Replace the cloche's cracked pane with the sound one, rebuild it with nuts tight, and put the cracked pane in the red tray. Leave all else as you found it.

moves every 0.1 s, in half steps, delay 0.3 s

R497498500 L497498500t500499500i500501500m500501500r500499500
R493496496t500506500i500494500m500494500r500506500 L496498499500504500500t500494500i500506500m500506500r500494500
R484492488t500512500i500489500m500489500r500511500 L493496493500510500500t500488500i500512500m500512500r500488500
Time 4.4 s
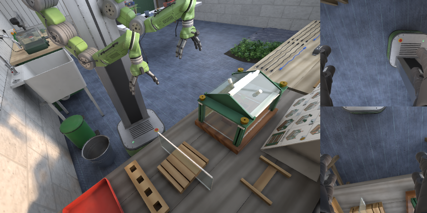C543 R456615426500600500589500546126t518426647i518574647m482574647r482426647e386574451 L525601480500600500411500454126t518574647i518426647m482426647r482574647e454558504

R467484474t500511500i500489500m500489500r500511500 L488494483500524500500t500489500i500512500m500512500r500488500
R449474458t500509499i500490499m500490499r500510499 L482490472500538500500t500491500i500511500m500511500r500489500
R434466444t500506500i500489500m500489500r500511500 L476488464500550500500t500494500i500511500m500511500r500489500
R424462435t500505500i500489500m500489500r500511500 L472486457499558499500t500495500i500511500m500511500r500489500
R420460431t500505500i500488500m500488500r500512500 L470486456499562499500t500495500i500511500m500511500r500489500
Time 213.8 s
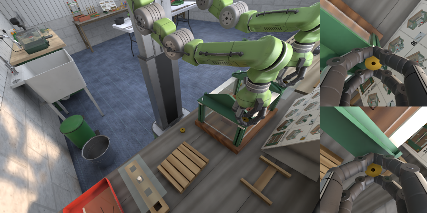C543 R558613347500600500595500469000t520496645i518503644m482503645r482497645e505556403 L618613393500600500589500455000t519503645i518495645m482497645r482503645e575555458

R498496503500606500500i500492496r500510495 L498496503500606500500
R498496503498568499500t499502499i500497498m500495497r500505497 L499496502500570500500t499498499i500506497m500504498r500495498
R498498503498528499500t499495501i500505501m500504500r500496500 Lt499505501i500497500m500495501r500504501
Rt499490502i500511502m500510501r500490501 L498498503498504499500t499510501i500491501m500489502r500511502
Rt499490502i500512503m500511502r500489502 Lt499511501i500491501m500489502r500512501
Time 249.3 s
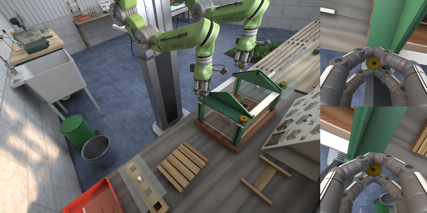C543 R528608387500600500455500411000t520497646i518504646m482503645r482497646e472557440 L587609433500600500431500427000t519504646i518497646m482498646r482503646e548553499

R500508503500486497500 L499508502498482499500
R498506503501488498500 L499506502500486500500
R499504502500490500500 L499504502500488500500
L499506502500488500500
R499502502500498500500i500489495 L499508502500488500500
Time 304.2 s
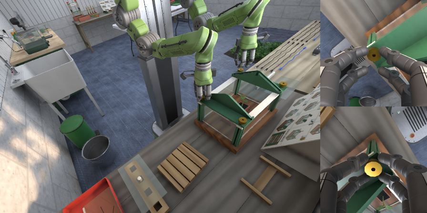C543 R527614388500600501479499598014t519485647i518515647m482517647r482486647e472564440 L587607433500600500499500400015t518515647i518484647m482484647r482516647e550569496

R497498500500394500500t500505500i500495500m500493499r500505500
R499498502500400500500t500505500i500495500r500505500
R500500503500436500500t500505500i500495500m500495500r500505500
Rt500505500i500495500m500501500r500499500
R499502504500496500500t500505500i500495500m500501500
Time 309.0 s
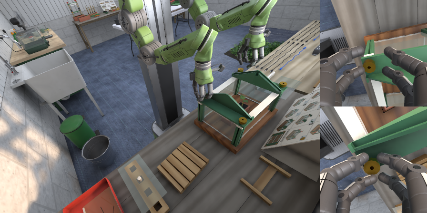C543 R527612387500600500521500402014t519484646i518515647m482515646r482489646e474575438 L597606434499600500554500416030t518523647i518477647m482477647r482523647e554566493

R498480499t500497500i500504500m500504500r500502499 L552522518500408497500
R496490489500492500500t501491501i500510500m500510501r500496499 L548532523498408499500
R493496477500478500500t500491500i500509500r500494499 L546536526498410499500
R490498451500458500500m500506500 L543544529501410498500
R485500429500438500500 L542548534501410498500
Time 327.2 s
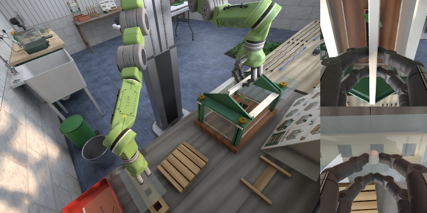C543 R454646317500600500438500579010t518488646i518514646m482505646r482495646e461557390 L572601390503600505441497581006t519510646i518488646m482488646r482510646e553544462

L497490510477500477500
L497492508479500478500
L498494506484500482500
Rt500515493i500476488 L499496504
L500498503498500496500
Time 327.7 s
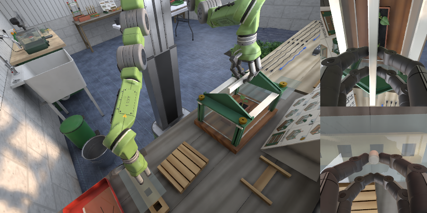C543 R454646317500600500438500579010t518488646i518514646m482505646r482495646e461556390 L571597390519598490442519579006t519510646i518488646m482488646r482510646e548551473

hold
L500500503
hold
hold
hold
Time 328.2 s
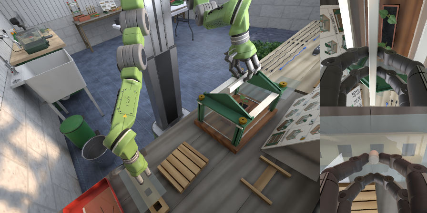C543 R454646317500600500438500579010t518488646i518514646m482505646r482495646e461556390 L571596390525596486443527578006t519510646i518488646m482488646r482510646e547552475

hold
L500502503497500500500
L502508504496500502500
L501514506
L501516506m500524488
L499516504
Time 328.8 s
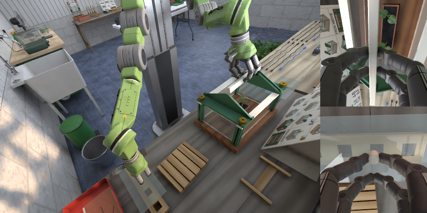C543 R454646317500600500438500579010t518488646i518514646m482505646r482495646e461556390 L571597390525596485443527578006t519510646i518488646m482488646r482510646e547553476

L500512503
L500510503
L500508503
L498506506
hold
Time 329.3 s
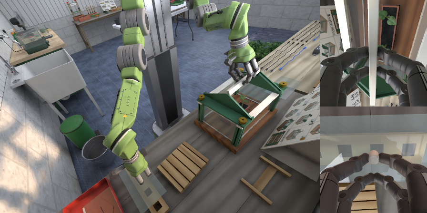C543 R454646317500600500438500579010t518488646i518514646m482505646r482495646e461556390 L571601390524596484443527577006t519510646i518488646m482488646r482510646e547554477

L498504506502500501500
L498504506505500504500
L500508503514500511500
L504508498525500517500
L505508497529500521500
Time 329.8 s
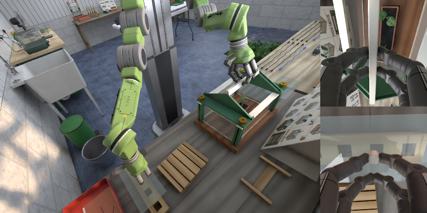C543 R454646317500600500438500579010t518488646i518514646m482505646r482495646e461556389 L571601391523596484443527578006t519510646i518488646m482488646r482510646e547554477

L507506498529500521500
L506502499520500516500
L503500502511500509500
hold
hold
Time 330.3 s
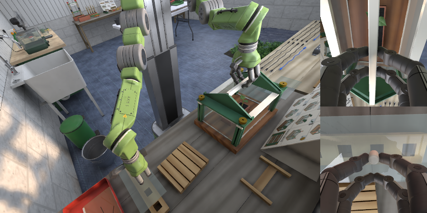C543 R454646317500600500438500579010t518488646i518514646m482505646r482495646e461556390 L571603390508600505441501581006t519510646i518488646m482488646r482510646e552545462

L500500503
hold
hold
Lt500488495i500518493m500519491r500482491
Lt500496498i500506498m500507497r500494497
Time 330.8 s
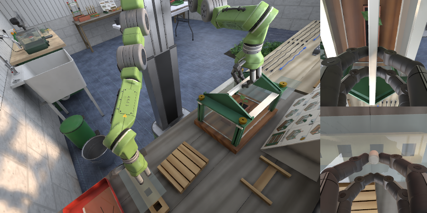C543 R454646317500600500438500579010t518488646i518514646m482505646r482495646e461556390 L571603390506600508441497581006t519510646i518488646m482488646r482510646e553545461

Lt500501500i500499500m500499500r500501500
Lt500501500
Lt500501500i500498500m500498500r500501500
Lt500502500i500498500m500498500r500501500
Lt500506500i500495500m500494500r500505500
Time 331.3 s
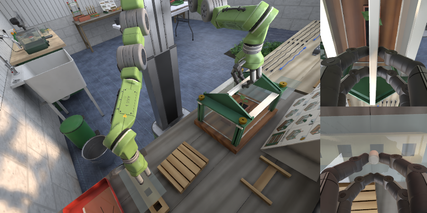C543 R454646317500600500438500579010t518488646i518514646m482505646r482495646e461556390 L572603390506600508441497581010t519512647i518486646m482486646r482512646e553545461

L500498503500500500500t500506500i500495500r500506500
Li500497500m500497500
hold
hold
hold
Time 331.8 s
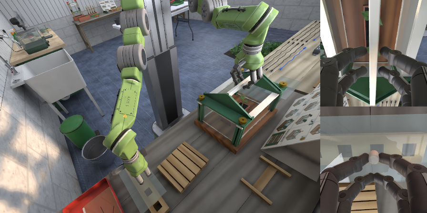C543 R454646317500600500438500579010t518488646i518514646m482505646r482495646e461556390 L572604390506600508441497581021t519518647i518481646m482481646r482518646e553545461

R511488506501504498500 L500486503
R520478511501508498500 L499470502t500503500i500497500m500497500r500503500
R539462518502514497500 L502456501t500506500i500494500m500494500r500506500
R557446525504518495500 L508450506500502500500
R573430527503524492500 L534456522502512497500
R584422533503528492500 L563468540504520495500
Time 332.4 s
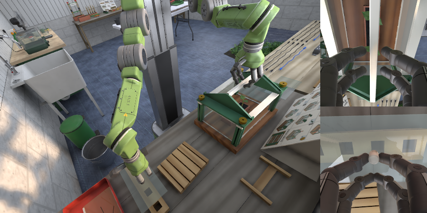C543 R457644318501600501441500581010t518488646i518514646m482505646r482495646e463557392 L571600390506600508441497581025t519520647i518480646m482480646r482520646e553542461

R588418537505530491500 L589478555503528492500e522514527
R589418535506530492500 L603486564503532490500e522528533
R588418534505530491500 L607504567504536488500
R588418534505528491500e524498519 L606522566504534488500e512522520
R588418534505528491500 L598546563504532488500
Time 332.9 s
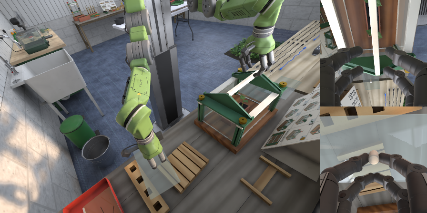C543 R477625325508600502462501592010t518488646i518514646m482505646r482495646e469557402 L586591398511599508455498589033t519525647i518475647m482475646r482525646e557543467

R588418534503530490500 L592564558502530488500
R588418534503530490500 L588576557500530490500
R588418534503530490500 L586580556499528489500
R588418534503530490500 L585584554499528489500
R587418536502530488500 L586584553499528489500
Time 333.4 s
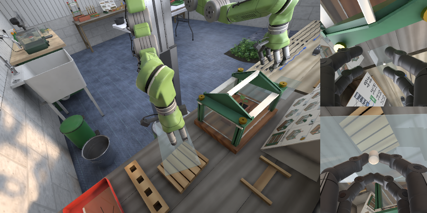C543 R500605334516599501487501599010t518488646i518514646m482505646r482495646e475556408 L612601413522597506482498598034t519525647i518475647m482475646r482525646e561553477

R587418536500530490500 L586582553499528489500
R588418537500528490500 L586582553497528488500
R589422540499530489500 L583582553496528489500
R589428545499532489500 L583582553496528489500
R589442558497534490500 L581580552496528489500
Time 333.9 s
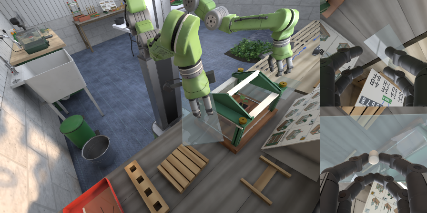C543 R523584342524597496514501599010t518488646i518514646m482505646r482495646e481552411 L635622426530595499507499600034t519525647i518475647m482475646r482525646e564564485

R588462572496536489500 L577574548496526489500
R580492586496538489500 L565562541495522491500
R567518596496536489500i500475487 L551548533496516492500
R551542599496532489500 L533532523498512493500
R539558599496530489500 L518520512498508496500
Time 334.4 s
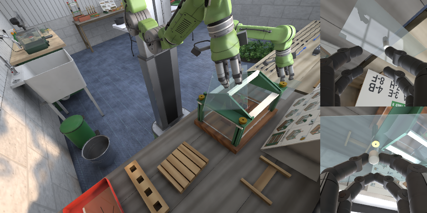C543 R546570356530594484544501590010t518488646i518514646m482505646r482495646e489555418 L656643439535593489530500595034t519525647i518475647m482475646r482525646e572569488

R529570595496528492500e469550565 L506508505
R525574594496526492500
R523570590496524492500
R521564583497522495500
R519554569498518496500
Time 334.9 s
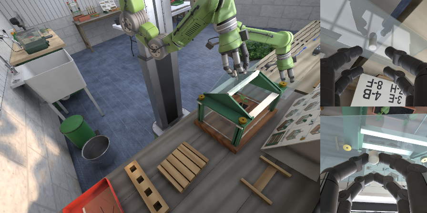C543 R559583381530591471567501574010t518488646i518513646m482505646r482495646e483569435 L663649443537592485538500593034t519525647i518475647m482475646r482525646e575569489

R515542555498516496500
R509528537498510496500
R503518522500506497500
R500508510 L497498500
R498500503
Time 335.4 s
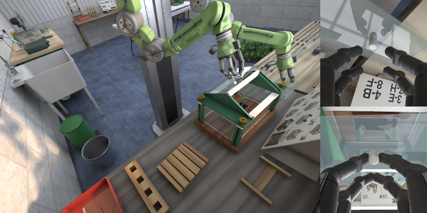C543 R564598399528588463579501561010t518488646i518513646m482505646r482495646e478574442 L663649443537592485538500593034t519525647i518475647m482475646r482525646e575569489

hold
hold
hold
hold
R496498502
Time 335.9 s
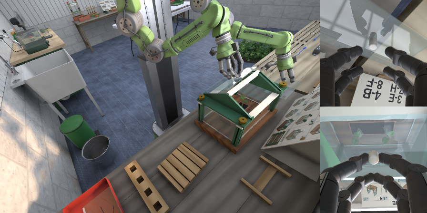C543 R565600401528588462580500560010t518488646i518513646m482505646r482495646e478575442 L663650443537592485538500593034t519525647i518475647m482475646r482525646e575569489

R494498501 L496496499
hold
hold
hold
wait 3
R497500498497500500500 L502508497
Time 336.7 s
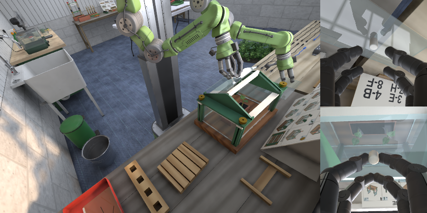C543 R564600401528588462580500560010t518488646i518513646m482505646r482495646e478575442 L663649442537592485538500593034t519525647i518475647m482475646r482525646e575569489

R495502496494502501500 L507518495500500497500t500498500i500503500m500502500r500498500
R497506498 L509528495t500497499i500504499m500503499r500497499
R497510500 L511530496t500491498i500512497m500511498r500488497
R497512500 L508526496t500499500i500501500m500501500r500499500
R497514500 L505516497t500495499i500507499m500507499r500493499
R497512500 L501508498t500501501i500498502m500499502r500502502
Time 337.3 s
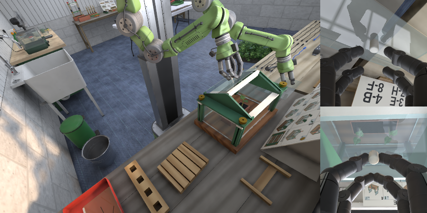C543 R564601400528587460580502559010t518488646i518513646m482505646r482495646e477575442 L665655441538591485538500593025t519521646i518480646m482479645r482521645e579569486

R496510502 Lt500497501i500502501m500502501r500498501
R496508502 Lt500497501i500502501m500502501r500498501
R496506502 Lt500496500i500504500m500504500r500496500
Lt500495500i500505500m500504500r500496500
Lt500497500i500505500m500504500r500496500
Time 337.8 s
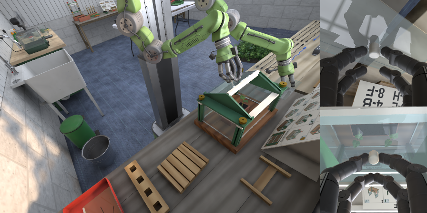C543 R564604400528587460580502559010t518488646i518513646m482505646r482495646e476576443 L666657441538591484538500593018t519517647i518483646m482482646r482517646e581568485

Lt500501500i500499500m500504500r500496500
Li500500499m500504500r500496500
Lt500500499m500505500r500496500
Lm500505500r500496500
L499498502m500505500r500495500
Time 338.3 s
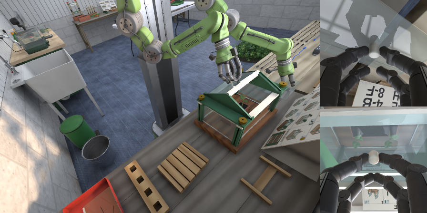C543 R564605400528587460580502559010t518488646i518513646m482505646r482495646e476576443 L666657441538591484538500593015t519516647i518485647m482488646r482511646e581568485

R497498500t500511495i500481491m500483491r500517491 Li500499500m500505500r500495500
Rt500504499i500493498m500494498r500506498 L497492500t500497499i500504499m500504498r500496498
Rt500499500i500501500m500501500r500499500 L497486500t500491497i500514495m500513494r500488494
Rt500499500m500501500r500499500 L497478500t500484494i500523490m500521488r500479488
R497500500t500499499i500502499m500501499r500499499 L497474500t500483493i500524489m500523487r500477487
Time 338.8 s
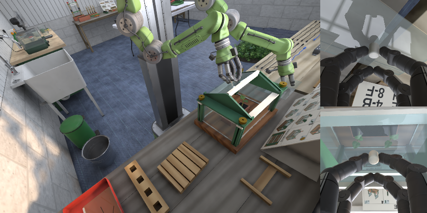C543 R564605400528587460580502559011t518487647i518513646m482506646r482495646e476576443 L666657441538591484538500593014t519515646i518485646m482493647r482507647e581568485

Rt500498499i500502499m500502499r500498499 L498476499t500483492
Rt500495500i500506500m500507500r500493500 L497482500
Rt500493500i500508501m500512500r500487500 L499488502
Rt500496500i500505501m500511501r500489501
Ri500502501
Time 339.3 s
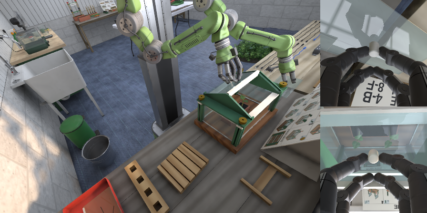C543 R564605400528587460580502559018t518483646i518517645m482509646r482491646e476576443 L666652441538591484538500593010t519513646i518487646m482495646r482505646e579568486

Ri500499500r500497500 L498496499
R496496502r500498500 L497494498
R493488505i500499500m500501500 L494484498502500501500
R490476510t500497500i500503500m500504500r500496500 L489468494
R486462514t500491500i500508500m500510500r500491500 L484440488502500501500
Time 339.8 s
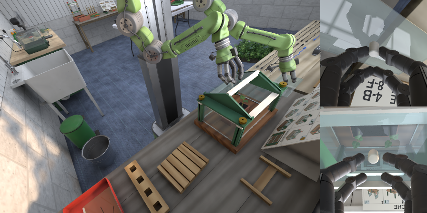C543 R564605400528587460580502559027t518479646i518522646m482520647r482480646e476576443 L666652441538591484538500593010t519513646i518487646m482495646r482505646e579568486

R478454511502500501500t500486500i500514500m500514500r500486500 L475416483503500502500
R469462478506500505500t500486500i500514500m500514500r500486500 L471392479503500502500
R460472438513500510500 L467380474505500504500
R452480406517500514500t500496500 L467376471505500504500
R445482392520500513500 L465378467506500505500
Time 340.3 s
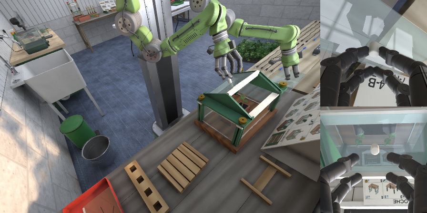C543 R560596401527588461580502560051t518466646i518533646m482533647r482467647e476574443 L662635437537592486538499593010t519513646i518487646m482495646r482505646e574566487

R433484391522502515500 L457384464508500506500
R419488400520502516500m500501500 L450388457507500508500
R403492416520500516500 L434400448508500509500
R393498433520500516500 L423414436511502509500
R387504449520500516500 L412436428514502511500
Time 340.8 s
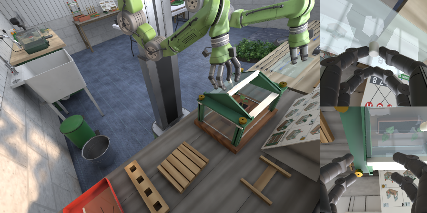C543 R545593375516596478580501560060t518462646i518538646m482537647r482463646e482568432 L652606429533594491538496593010t519513646i518487646m482495646r482505646e572558483

R391508460519500515500 L406454423514500511500
R406508471516500512500 L404474419513500513500
R425506479511502512500 L402488417513500513500
R450504486507502508500 L401496416516500512500
R469502494503500505500 L399498418514500511500
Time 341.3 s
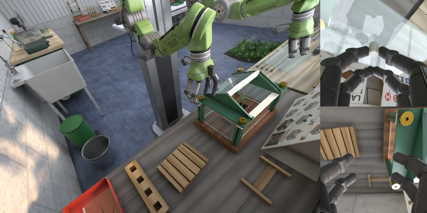C543 R518594362504600496580499560060t518462646i518538646m482538647r482463646e478560426 L629591410526597500539489591010t519513646i518487646m482495646r482505646e569547471

R486500499 L401504419513502513500
Re498468503 L402512420513502513500e485464419
L409524425511500512500e485468419
L417534431511500509500
L431536445508500506500
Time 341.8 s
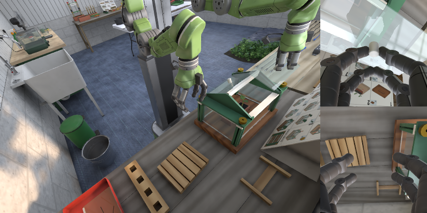C543 R510594360500600500580500560060t518462646i518538646m482538647r482463646e477558425 L604592389516598514541481589010t519513646i518487646m482495646r482505646e565536452

L447530458505502507500
R499498504 L466524473
R499498504 L480514484500500503500
Re500468503 Le499510489
Re500468503 L499498502
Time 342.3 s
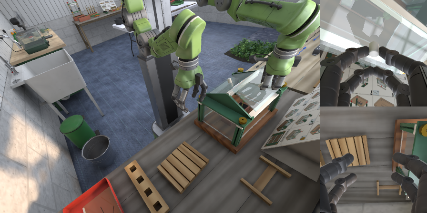C543 R510594360500600500580500560060t518462646i518538646m482538647r482463646e477558425 L587601375510597522543476587010t519513646i518487646m482495646r482505646e562529436

Re500468503
Re500468503
Re500468503
Re500468503 L499498504
R502498504
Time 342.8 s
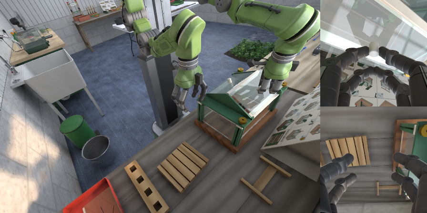C543 R510594360500600500580500560060t518462646i518538646m482538647r482463646e477558425 L586602374510597522542476587010t519513646i518487646m482495646r482505646e561531435

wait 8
L502498507
hold
hold
L499496504
hold
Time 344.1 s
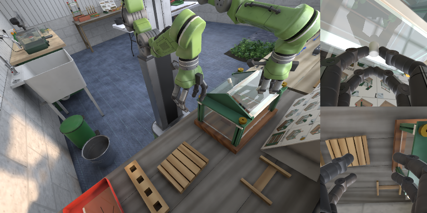C543 R510594360500600500580500560060t518462646i518538646m482538647r482463646e477558425 L586602374510597522542476587010t519513646i518487646m482495646r482505646e561531435

hold
L501498506501502506500
L501500508501502508500
L502504507
L501508506500500503500
L499510504
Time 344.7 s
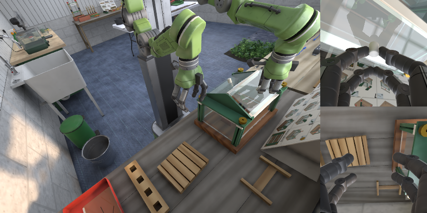C543 R510594360500600500580500560060t518462646i518538646m482538647r482463646e477558425 L586602374508597522544477587010t519513646i518487646m482495646r482505646e562531435

L499512504
L499510504
L499510504
L500508503
L500506503
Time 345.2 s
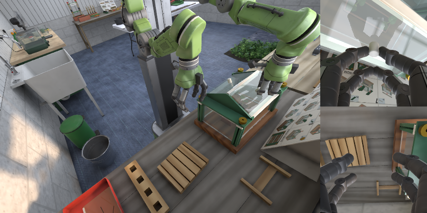C543 R510594360500600499580500560060t518462646i518538646m482538647r482463646e477558425 L586605375506597522544477587010t519513646i518487646m482495646r482505646e563531435

hold
hold
hold
L499496507
L499490507
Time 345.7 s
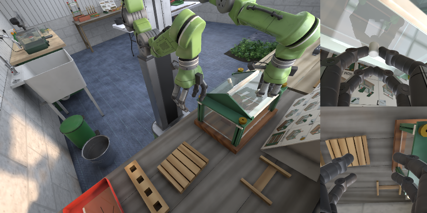C543 R510594360500600499580500560060t518462646i518538646m482538647r482463646e477558425 L586606374506597522544478587010t519512646i518487646m482495646r482505646e563531434

L499482504
L499476504
L499476504
L499482504
L499488504t500485493i500524488
hold
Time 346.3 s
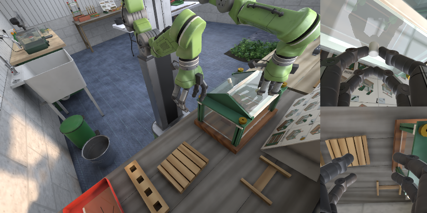C543 R510594360500600500580500560060t518462646i518538646m482538647r482463646e477558425 L586603375506597522544478587010t519513646i518487646m482495646r482505646e563530435

hold
hold
hold
hold
hold
L501500506499500502500
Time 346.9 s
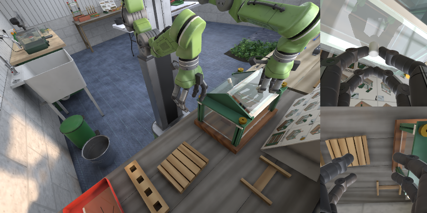C543 R510594360500600500580500560060t518462646i518538646m482538647r482463646e477558425 L586601374506597522544478587010t519513646i518487646m482495646r482505646e563530435

L501502506498500503500
L502506504
L500510503
L499512504
L499512504
L499512504
L500510503
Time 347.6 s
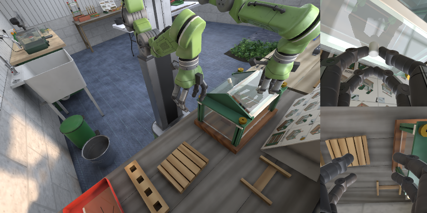C543 R510594360500600499580500560060t518462646i518538646m482538647r482463646e477558425 L586603375505598521544479587010t519513646i518487646m482495646r482505646e563531435

L499506504
L499504504
hold
hold
hold
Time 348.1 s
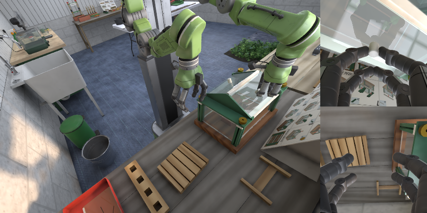C543 R510594360500600500580500560060t518462646i518538646m482538647r482463646e477558425 L586606375505598521544479587010t519512646i518487646m482495646r482505646e563532435

L499504504t500492497i500513495m500512494r500488494
Lt500499500i500501500m500501500r500499500
Lt500501500i500499500m500499500r500501500
L499504507t500501500i500498500m500499500r500501500
Lt500502499m500498499r500502499
Lt500503500i500498500m500498500r500502500
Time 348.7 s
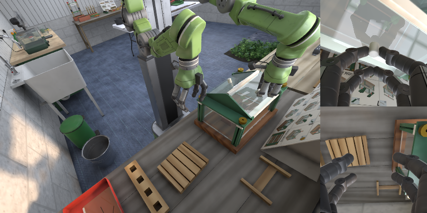C543 R510594360500600499580500560060t518462646i518538646m482538647r482463646e477558425 L586606374505598521544479587012t519514646i518486646m482494646r482507646e563532435

Lt500509500i500493500m500489500r500511500
Lt500511501m500488501r500512501
Lt500511501i500497500
Lt500508501m500494500
Lt500506502
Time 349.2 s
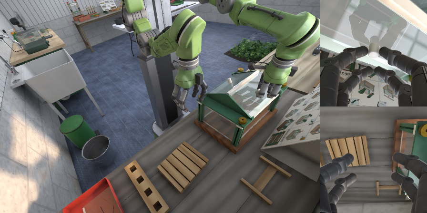C543 R510594360500600500580500560060t518462646i518538646m482538647r482463646e477558425 L586607374505598521544479587022t518519645i518481646m482487646r482513646e563532435

Lr500501500
Lt500503502
hold
Lt500502501
L499496504
L499486502t500502501
